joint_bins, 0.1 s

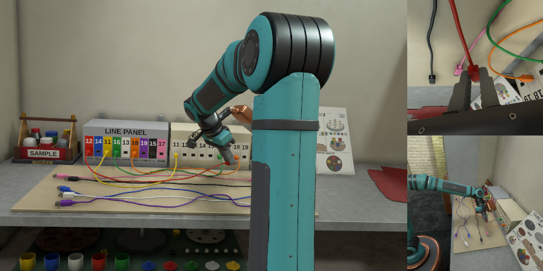R joints 1 4 106 -38 63 86, 718 -138 83, 17 -55 -82, 95 30 0, 14. Camera -344 260 381, 94 -27 -19, -26 -96 6

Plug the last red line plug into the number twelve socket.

126 128 127 130 122 116 0
